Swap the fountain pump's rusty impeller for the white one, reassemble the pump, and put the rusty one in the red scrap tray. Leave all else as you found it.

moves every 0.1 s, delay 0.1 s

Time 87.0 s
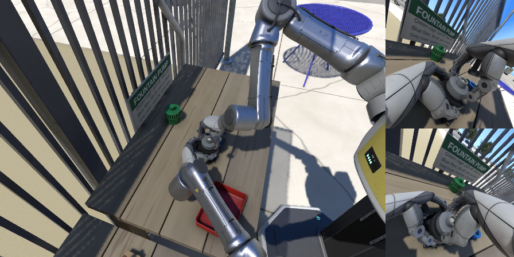C547 R515665385500600500439500579050t513515634i527580636m507582635r489547560e565562428 L514673383573541555560499420068t512491634i527406636m508407635r489453560e549648267

Rt501537491 Lt499463494
Rt501537491 Lt499463494
Rt501532493i498485497m499484496 Lt499463494
R501498500t500514499i499494499m500493499 Lt500463494
Rt500499500i499500500m501500500 Lt500463494
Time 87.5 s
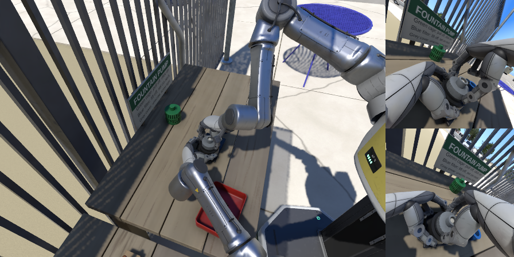C547 R515665385500600500438500579050t513515634i527580636m507582635r489547560e565562428 L514673383573541555560499420068t512491634i527406636m508407635r489453560e549649267

R501498499i500501500m500501500 Lt500463493
Ri500501500 Lt500463493
Rt500501500i500501500m499501500 Lt500463493
R501498499t500499500i500502500m500502500 Lt500463494
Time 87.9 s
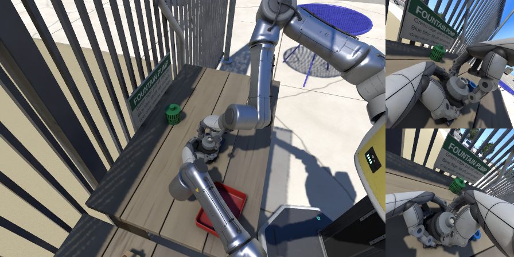C547 R515665385500600500439500579054t512512634i527582636m508584636r489547560e565562428 L514673383573541555561499421068t512491634i527406636m508407635r489453560e549649267

R501489499t499496500i499507500m500506500r500499502 Lt500463494
R502477500t499495500i499510500m500508500r500498505 Lt500463494
R506469507500497500500t500498500i499507500m499505500r500499506 Lt500463493
R511467514500492500500r500499506e526480521 Lt500463493
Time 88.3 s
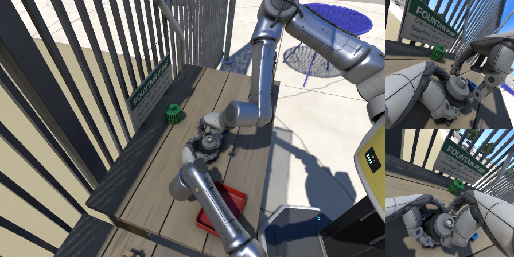C547 R515660385500600500439500579064t512509634i526589636m507590636r489546563e567559429 L514673383572541555561499421068t512491634i527406636m508407635r489453560e549649267

R516477522500479500500t500502500r500499505e536488536 Lt500463494
R520490528500465500500r500498504e548503553 Lt500463494
R524498533500458500500e563520567 Lt500463494
R527500538500456500500e575528565 Lt500463493
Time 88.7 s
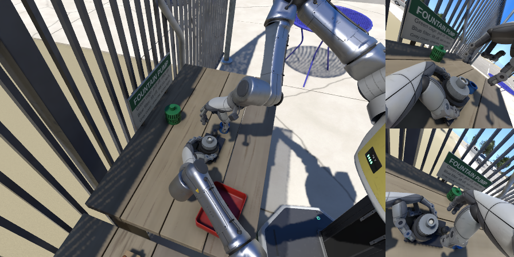C547 R521650394500600500417500556066t512510634i526592636m507592636r489544570e583554446 L514673383572541556561500421068t512491634i527406636m508407635r489453560e549649267

R525501536500456500500e576525552 Lt500463493
R521503528500458500500e564521535 Lt500463493
R516514521500471500500 Lt500463494
R512525517499488500500 Lt500463494
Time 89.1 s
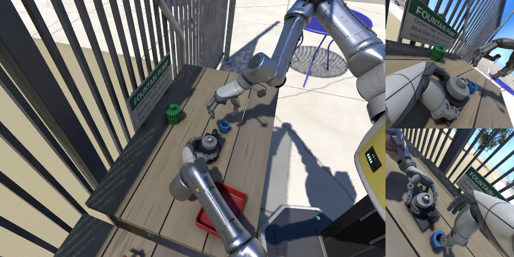C547 R531651409500600501400500494066t512510634i526592636m507592636r489543571e613564469 L514673383572541556561499421068t512491634i527406636m508407635r489453560e549649267

R507529510499498500500 Lt500463494
R503525503 Lt500463494
R502515499 Lt500463493
Lt500463493
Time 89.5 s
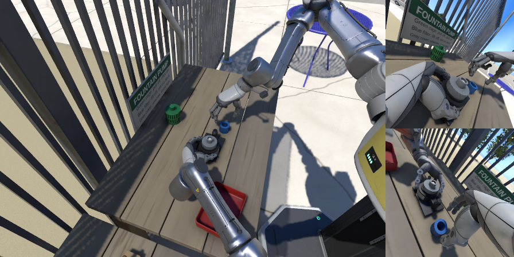C547 R534663414500600500401500483066t512510634i526592636m507592636r489543571e617571472 L514673383572541556561499421068t512491634i527406636m508407635r489453560e549649267

R501499499 Lt501463493
Lt501463494
R501500499t500501500m500499500 Lt501463494
R500506499t501504500i500497500m500495500 Lt501463494i498518499
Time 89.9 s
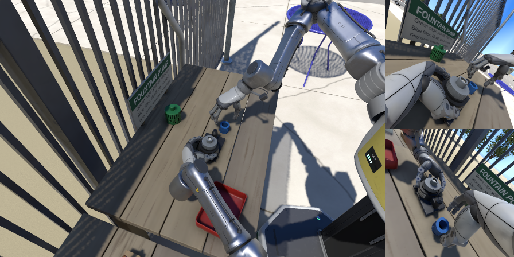C547 R534664414500600500401500484066t512510634i526592636m507592636r489543571e617572472 L514673383572541556561499421068t512491634i527406636m508407635r489453560e549649267

R500513499t501505500 Lt501463494
R501516500i500497500 Lt501463494
R502515499i500500499 Lt501463493
R501513499t500506500i500497500m500496499r500501499 Lt501463493
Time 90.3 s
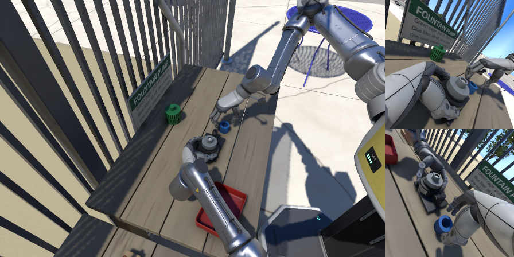C547 R534670414500600500401500484057t513515634i526589636m506587636r489543571e615574473 L514673383572541556561499421068t512491634i526406636m508407635r489453560e549649267

R500511499t500501500i500498500m500497500r500500501 Lt501463494
R501507499t501503500i500495500m500495500r500500501 Lt501463494
Rt501504500i500495500m500495500 Lt501463494
Ri500495500m500495500 Lt501463494
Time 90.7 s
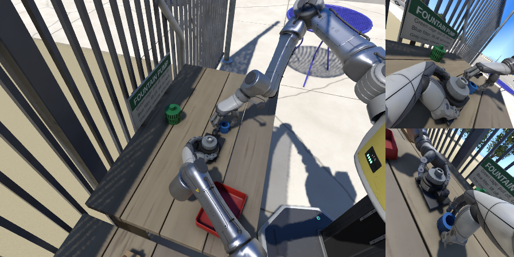C547 R534674414500600500401500484049t513518634i526585635m506582636r489543571e613577473 L514673383572541556561500421068t512491634i526406636m508407635r489453560e549649267

Rt501504500i500495500m500495500 Lt501463494
Rt501504500i500495500m500495500 Lt501463494
Ri500494500m500495500 Lt501463494
Rt501504500i500495500m500495500 Lt501463494
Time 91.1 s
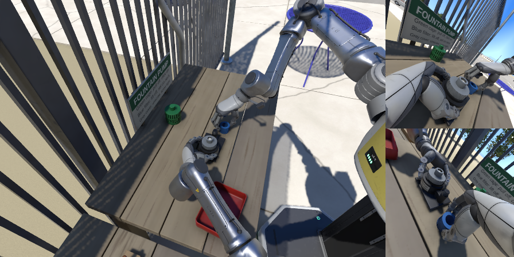C547 R534674414500600500401500484038t514523634i526578636m506576636r489543571e613578473 L514673383572541556561500421068t512491634i526406636m508407635r489453560e549649267

Rt500499500i500494500m501500500 Lt501463494
Rt500504499i500498499m500498499 Lt501463494
Rt501510498i499497499m500496498r500500497 Lt501463494
R501498499t501511498i499498499 Lt501463494
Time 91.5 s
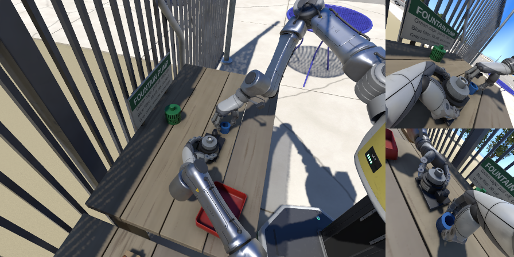C547 R534674414500600500401500484036t514523634i526575635m507574635r489543571e613578473 L514673383572541556561500421068t512491634i526406636m508407635r489453560e549649267

R501488499t501509499r500500497 Lt501463494
R500475499t500509499i499496499r500500497e506484498 Lt501463494
R500463499t500509499m500496499r500500497e510478497 Lt501463493
R500454498t500509498r500500497e515475497 Lt501463494
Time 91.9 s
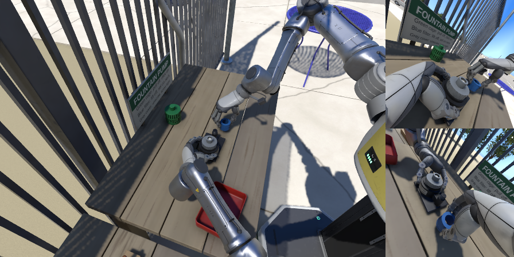C547 R534667414500600500401500484035t514524634i525576635m507574635r489543567e615574473 L514673383572541556561500421068t512491634i526406636m508407635r489453560e549649267

R496452491500499500500t500509498i500495499r500501497 Lt501463494
R491456482500497500500t500510498m500495498r500501497 Lt501463494
R482469471501493500500t500511498i499494499m500494498r500501497 Lt501463494
R476483462501489499500t500512498i499493499m500493498 Lt501463494
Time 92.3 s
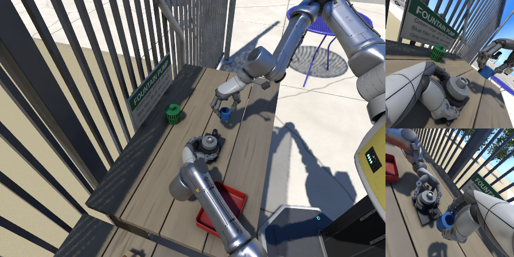C547 R531648409499600499402499480034t514524634i526576635m507574635r489544563e619565471 L514673383572541556561500421068t512491634i526406636m507407635r489453560e549649267

R473492458501488500500t500513498r500501498 L500499499t501463494
R474497458500489500500t501513497e455490476 Lt501463494
R479500464499490500500t501513497r499502499e462493478 Lt501463494
R484503473500492501500t500513497e471498483 Lt501463494
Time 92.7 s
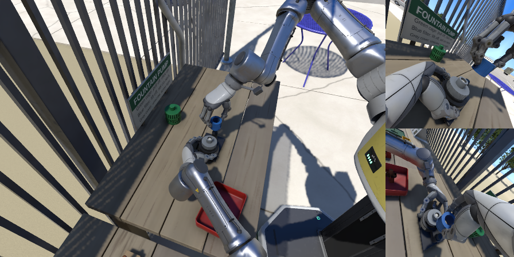C547 R519645391501600500407501463034t514524634i526576636m507574635r489545560e601559461 L514673383572541555561500421068t512491634i526406636m508407635r489453560e549649267

R491509483500495501500t500513497r500501500 Lt501463494
R496515490t500513497 Lt501463494
R499512496t500513497 Lt501463494
R500504498t500513497 Lt501463494
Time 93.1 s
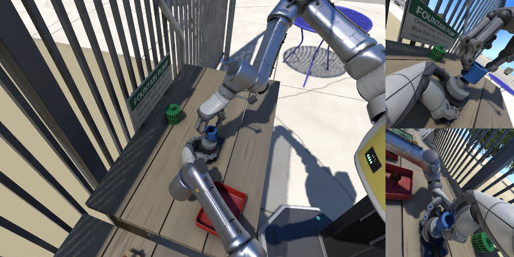C547 R516650385501600500409501458034t514525634i526576636m507574635r489547560e592560456 L514673383572541556561500421068t512491634i526406636m508407635r489453560e549649267

Rt500513497 Lt502463494
R501499499t500513497 Lt502463494
Rt500513497 Lt502463494
R500501500t500513497 Lt502463494
R500504501t500513497 Lt502463494
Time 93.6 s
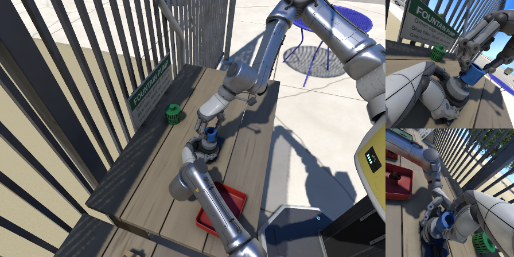C547 R515651385500600500409500458034t514525634i526576636m507574635r489547560e591561456 L514673383572541556561500421068t512491634i526406636m508407635r489453560e549649267

R500506501t500513497 Lt502463494
R500506500t500513497 Lt502463494
R501506499t500513497 Lt502463494
R501507498t500513497 Lt502463494
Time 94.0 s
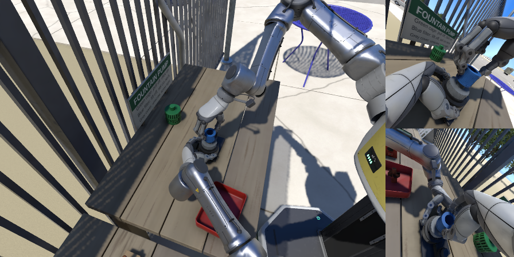C547 R515653386500600500409500458034t514525634i526576636m507574635r489547560e590563457 L514673383572541556561500421068t512491634i526406636m508407635r489453560e549649267

R501508499t500513497 Lt502463494
R501507499t500513497 Lt502463494
R501505499t500513497 Lt502463494
R501501499t500513497 Lt502463494
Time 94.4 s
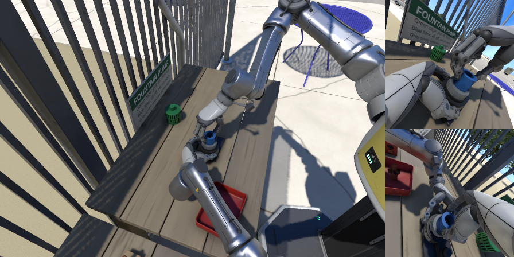C547 R515657385500600500409500458034t514524634i526576636m507574635r489547560e589566457 L514673383572541556561500421068t512491634i526406636m508407635r489453560e549649267

Rt500513498 Lt502463494
Rt500513498 Lt502463494
Rt500511498i499494499m500495499 Lt502463494
Rt500505499i500498499m500498499 Lt502463494
R501499499t500500499i500501500m500500499 Lt502463494
Rt500499500m500501500 Lt502463494
Ri500501500 Lt502463494
Rt500499500i500501500m500501500 Lt502463494
R501498499t500498500i500502500m500502500 Lt502463494
R501488499t499495500i500506500m500507500r500499502 Lt502463494
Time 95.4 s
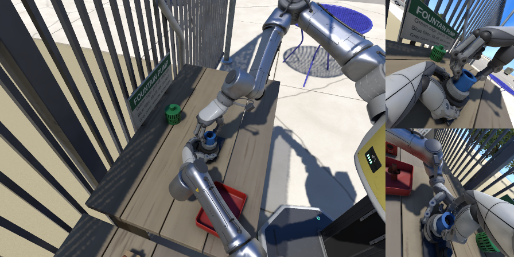C547 R515657385500600500409500458038t514522634i526577635m507575635r489547560e589567457 L514673383572541556561500421068t512491634i526406636m507407635r489453560e549649267

R500475499t499492500i500509500m500511500r500498506 Lt502463494i497519499
R494469507500501500500t498490500i500511500m500512500r500497507e508475494 Lt502462494
R486468518500502500500t498489500i500510500m500511500r500498507e508473492 Lt502463494
R477478528500505500500t498489500i500510500m500511500r500499505 Lt502463493i498519498
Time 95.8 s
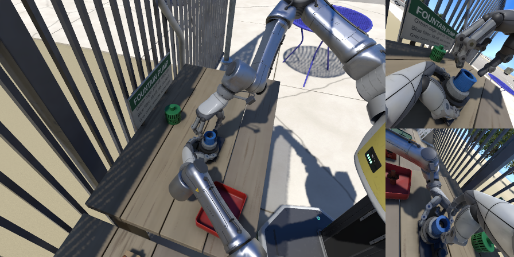C547 R514651386500600500409500458053t513516634i526585636m507585635r489545565e592560456 L514673383572541556561500421068t512491634i526406636m507407635r489453560e549649267

R471490535501507500500t498489500i500510500m500511500e498501499 Lt502462493
R469498538501507500500t498490500i500511500m500511500e494508500 Lt502462494
R469500539500507500500t499491500i500510500m500509500r500500501e491504496 Lt502462494
R469499538500507501500t499496500e489501493 Lt502462493i498518499
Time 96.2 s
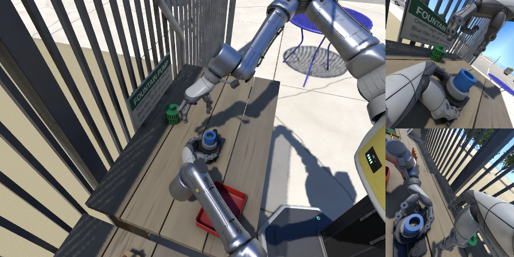C547 R503643399501600500406500465081t511501634i526599636m507599635r489543571e593557456 L514673383572541556561500421068t512492634i526406636m507407635r489453560e549649267

R469498538501507501500 Lt502462493
R469498538501507501500 Lt502462493
R469500538501507501500 Lt502462493
R473506534501507500500 Lt502462493
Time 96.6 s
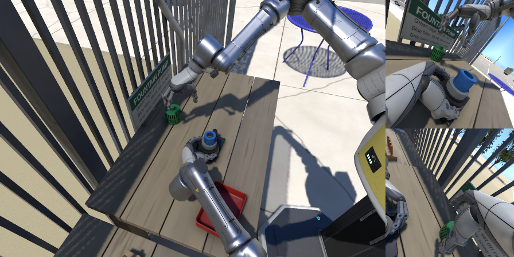C547 R487643419500600499403500476095t510495634i526607636m507606635r489543571e589558453 L514673383572541556561500421068t512492634i526406636m507407635r489453560e549649267

R478513528501506500500 Lt502462493
R486519518 Lt502462493
R494522507e486514495 Lt502462493
R499516501 Lt502462493
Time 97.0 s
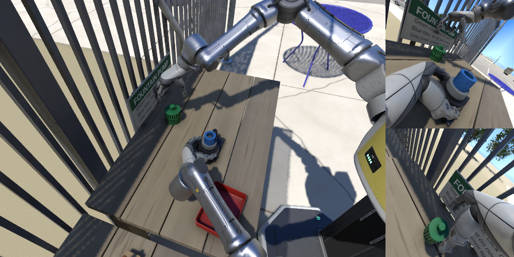C547 R477649431501600499401501484095t510495634i526607636m507606635r489543571e583564451 L514673383572541556561500421068t512492634i526406636m507407635r489453560e549649267

Lt502462493
Lt502462493
Lt502462493
Lt502462493
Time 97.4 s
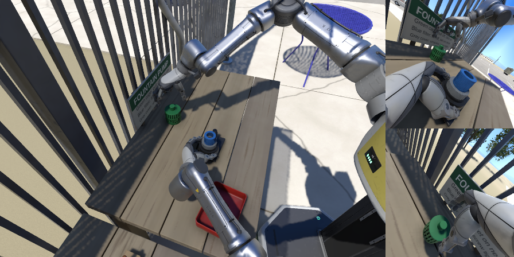C547 R476653432500600499401500484095t510495634i526607636m507606635r489543571e581565450 L514673383572541556561500421068t512491634i526406636m507407635r489453560e549649267

R501499499 Lt502462493
R501504499t500502500i500498500m500497500 Lt502462493
R501515499t501504500i500496500m500496500 Lt501462493
R502522499i500496500m500496500 Lt501462493
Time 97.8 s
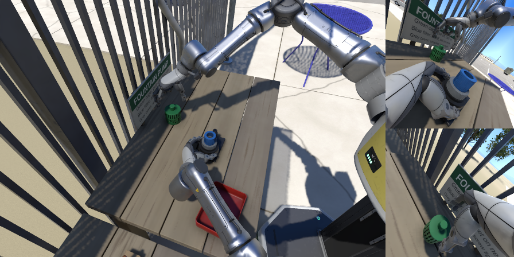C547 R476654432500600500401500484093t510496634i526606636m507606635r489543571e581566450 L514673383572541556561500421068t512491634i526406636m507407635r489453560e549649267

R502522499t499500500i500501500m500499500e493517501 Lt501462493
R501518498t500509501i499496501m500494500r500500498e496519503 Lt501462493
R501516499t500501500i500498500m500498500r501500500 Lt501462493
R502513499t500501499i500498499m500495500r500500501 Lt501462493
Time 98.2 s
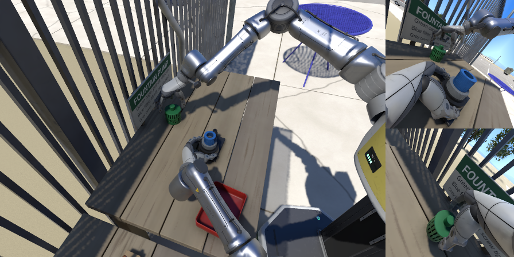C547 R476664432500600500401500484081t511503635i525602636m507599635r489543570e579572451 L514673383572541556561500421068t512491634i526406636m507407635r489453560e549649267

R502507499t500500499i500499499m500495500r500500501 Lt501462493
Rt500503500i500497500m500495500 Lt501462493
Rt501505500i500495500m500495500 Lt501462493
Ri500495500m500495500 Lt501462493
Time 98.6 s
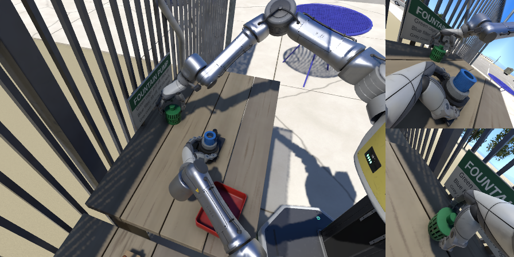C547 R476667432500600500401500484076t511504634i526599636m507594635r489543571e578575452 L514673383572541556561500421068t512491634i526406636m507407635r489453560e549649267

Rt501504500i500496500m500495500 Lt501462493
Rt501504500i500495500m500495500 Lt501462493
Rt500499500i500495500m500501500 Lt501462493
Rt500499500i500495500m500501500 Lt501462493
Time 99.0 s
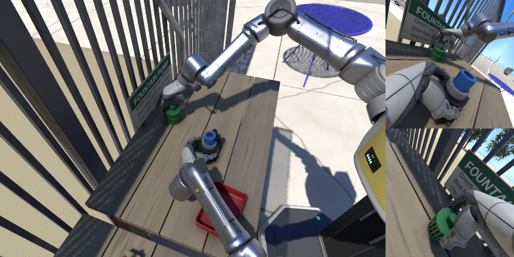C547 R476667432500600500401500484068t511507634i526592635m507590636r489543571e578575452 L514673383572541556561500421068t512491634i526406636m507407635r489453560e549649267

Ri500495500 Lt501462493i499518498
Rt501512500m500494499r500500499 Lt501462493
Rt502527498i499490499m500488498r500500497 Lt501462493i499518499
Rt503540494i498483498m499483496r500500497 Lt501462493
Rt503539493i498482498m499482496r500500497 Lt501462493i498518499
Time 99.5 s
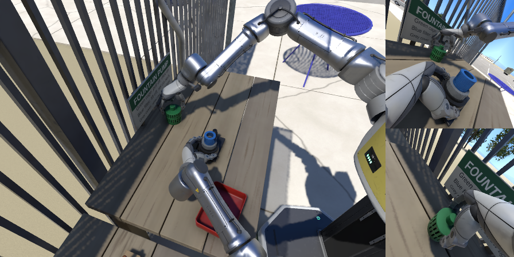C547 R476667432500600500401500484065t512508634i526590635m507589635r489543570e578575452 L514673383572541556561500421068t512491634i526406635m507407635r489453560e549649267

Rt503539492i498479497m500480495r500500497 Lt501463493
R502498497t503539492r500500497 Lt501463493
Rt503539492r500500497 Lt501463493
Rt503539492r500501497 Lt501463493
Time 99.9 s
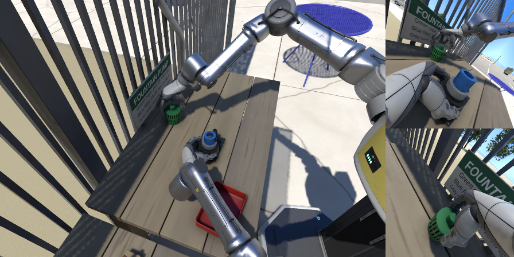C547 R476667432500600500401500484064t512510634i526590635m507589635r489543566e578574452 L514673383572541556561500421068t512491634i526406636m507407635r489453560e549649267

Rt503539492r500501497 Lt501463494
Rt503539492r500501497 Lt501463494
Rt503539492 Lt501463493
R501489498t503539492r500501498 Lt501463493
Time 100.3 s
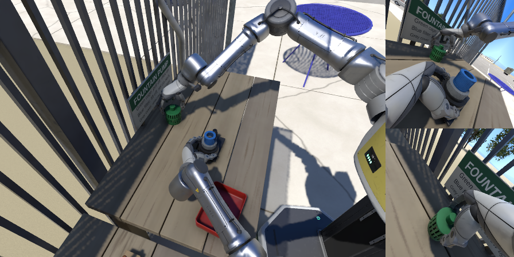C547 R476667432500600500401500484064t512510634i526590635m507589635r489545562e578574452 L514673383572541556561500421068t512491634i526406636m507407635r489453560e549649267

R501475498t502539492r499502499 Lt501463493
R502461499t502539492 Lt501463493
R502453498t502539492e508479498 Lt501463493
R504451495t502539492e507478497 Lt501463494
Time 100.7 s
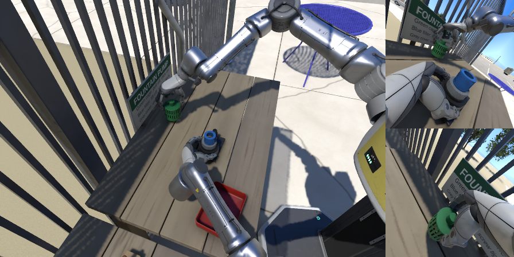C547 R476657432500600500401500484064t512510634i526590635m507589635r489547560e581570452 L514673383572541556561500421068t512491634i526406636m507407635r489453560e549649267

R507452492t502539492e509479498 Lt501463494
R515460482501498500500t502539492 Lt501463493
R523471471500495500500t502539492 Lt501463493
R529484463500494500500t502539492 Lt501463493
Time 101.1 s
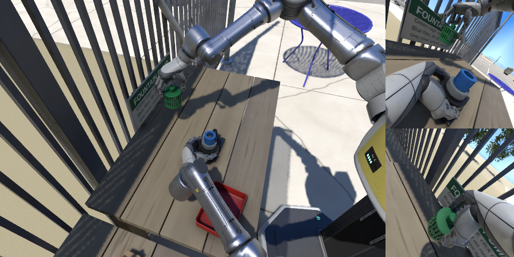C547 R478639429500600500401500484064t512510634i526590635m507589635r488547560e587559453 L514673383572541556561500421068t512491634i526406636m507407635r489453560e549649267

R532494461500493499500t502539492 Lt501463494
R533499460500493499500t502539492 Lt501463493
R532500459500493500500t502539492e507495501 Lt501463493
R532500459499493500500t502539492e505495500 Lt501463493
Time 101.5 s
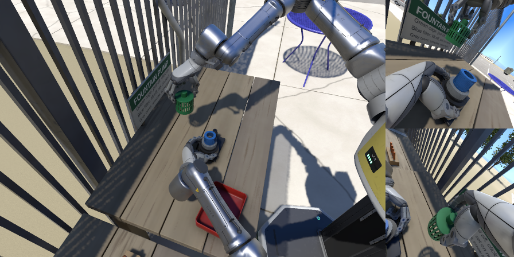C547 R491633414500600500403500474064t512510634i526590635m507589635r488547560e594555456 L514673383572541556561500421068t512491634i526406636m507407635r489453560e549649267

R533500459499493499500t502539492 Lt501463493
R532500460500494499500t502539492 Lt501463493
R531500462500494499500t502539492 Lt501463493
R526504468499494499500t502539492 Lt501463493
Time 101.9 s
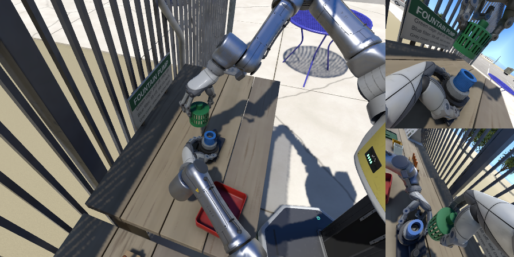C547 R507634395499600501407500464064t512510634i526590635m507589635r488547560e597554456 L514673383572541556561500421068t512491634i526406636m507407635r489453560e549649267

R519509476499496500500t502539492 Lt501463493
R511517486t502539492 Lt501463494
R505523494500499499500t502539492 Lt501463493
R502524498t502539492e489513500 Lt501463493
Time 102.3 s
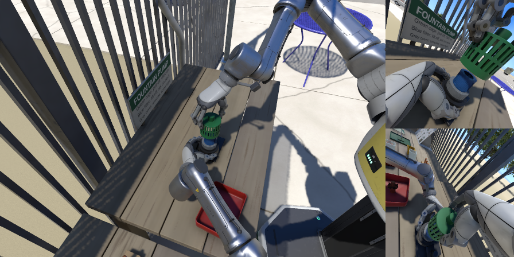C547 R515638385499600500409499459064t512510634i526590635m507589635r488547560e596556457 L514673383572541556561500421068t512491634i526406636m507407635r489453560e549649267

R501522499t502539492e490513500 Lt501463493
R501514499499500500500t502539492e493509500 Lt501463493
Rt502539492 Lt501463493
Rt502539492 Lt501463493
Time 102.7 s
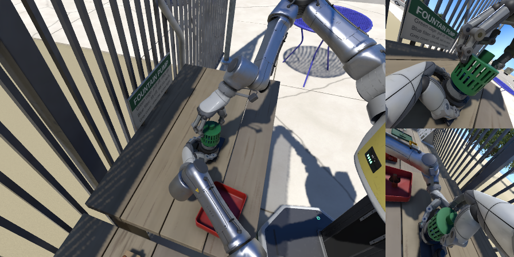C547 R515647385500600500409500458064t512510634i526590635m507589635r488547560e592561457 L514673383572541556561500421068t512491634i526406636m507407635r489453560e549649267

Rt502539492m499480496 Lt501463493
R501500499t502539492 Lt501463493
R500504499t502539492 Lt501463493
R500509499t502539492 Lt501463493
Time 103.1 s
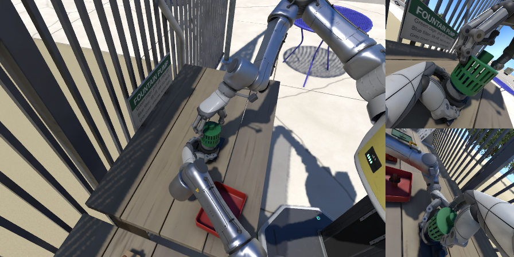C547 R515647385500600500409500458063t512510634i526590635m507589635r488547560e592562458 L514673383572541556561500421068t512491634i526406636m507407635r489453560e549649267

R500512500t502539492 Lt501463493
R500512500t502539492 Lt501463493
R500509499t502539492 Lt501463493
R501506499t502539492 Lt501463493
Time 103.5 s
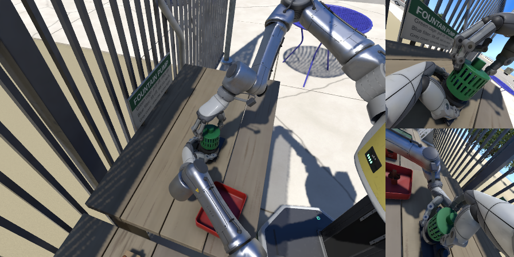C547 R515652385500600500409500458063t512510634i526590635m507589635r488547560e591565458 L514673383572541556561500421068t512491634i526406636m507407635r489453560e549649267

R501504499t502539492 Lt501463493
R501505499t501539492 Lt501463493
R501505499t501539492 Lt501463493
R501504499t501539492 Lt501463493
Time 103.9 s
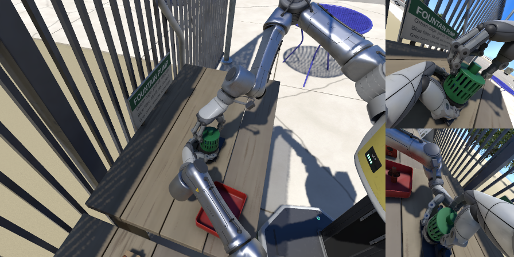C547 R515655385500600500409500458063t512509634i526590635m507589635r488547560e590568458 L514673383572541556561500421068t512491634i526406636m507407635r489453560e549649267

R501505499t501539492 Lt501463493
R501507499t501539492 Lt501463493
R501509500t501539492 Lt501463493
R501510500t501540492m500482496 Lt501463493
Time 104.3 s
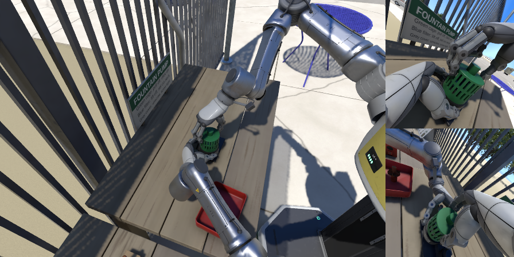C547 R515656385500600500409500458064t512509634i526589635m506588635r488547560e589568458 L514673383572541556561500421068t512491634i526406636m507407635r489453560e549649267

R501511500t503540492 Lt501463493
Rt503540493i498481498m500482496 Lt501463493
Rt503540493 Lt501463493
Rt503541493 Lt501463493
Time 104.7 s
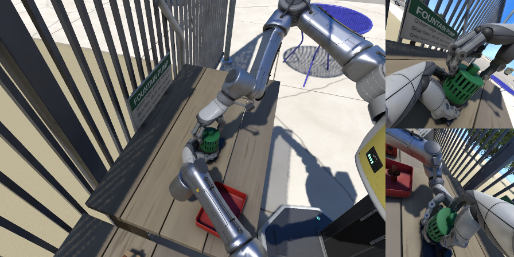C547 R515656385500600500409500458064t512508634i526588635m507588635r488547560e589569458 L514673383572541556561500421068t512491634i526406636m507407635r489453560e549649267

R502509500t503541493 Lt501463493
R502507500t503541493 Lt501463493
R502504500t503540493 Lt501463493
R502501500500500500500t503541493 Lt501463493
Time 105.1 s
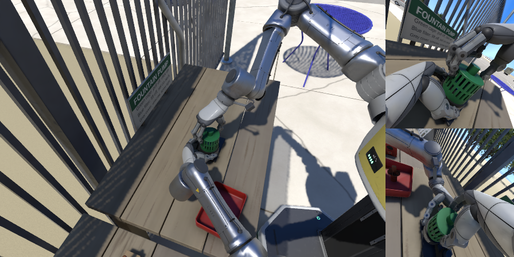C547 R515656385500600500409500458064t512508634i526588635m507588635r488547560e589569458 L514673383572541556561500421068t512491634i526406636m507407635r489453560e549649267

R502498499t503540493 Lt500463493
R502497499t503540492 Lt500463493
Rt503539492m500481495 Lt500463493
R501497498t503539493i498480497 Lt500463493
